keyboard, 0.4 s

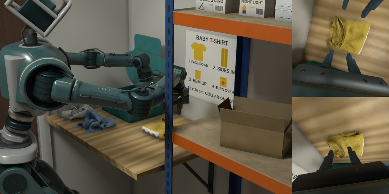R 112 652 1743, -3 94 35, -80 19 -58, 45. L 30 652 1849, 26 96 -9, -73 14 -66, 40. Base. Camera 754, 0 31 95, 100 1 0

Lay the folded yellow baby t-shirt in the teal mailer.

R> a33 f19 s26 k2 q1 j4 x5 L> a25 f18 s32 k1 e1 j3
